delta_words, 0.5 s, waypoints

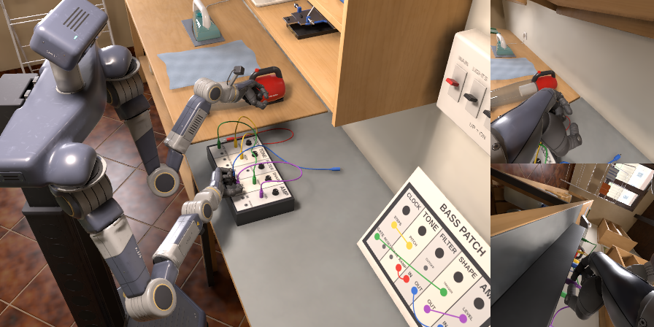R -53 1128 1157, 84 30 46, -48 1 88, 0, tips 18 35 106, 19 56 108, 7 45 62, -10 43 56, -22 42 50. L 43 981 1379, 78 62 -8, -10 0 -99, 9, tips 18 -30 106, 18 -64 107, 6 -43 74, -10 -40 66, -21 -39 59. Base. Camera 2053, -2 67 74, 100 3 0

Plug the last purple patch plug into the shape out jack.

R near 1 tipaway 0 open 11t499493501i499509500m500499506r500499503l500499504 L right 0 close 1t500500500i500500500m500499499r500500499l500500500 B500500500
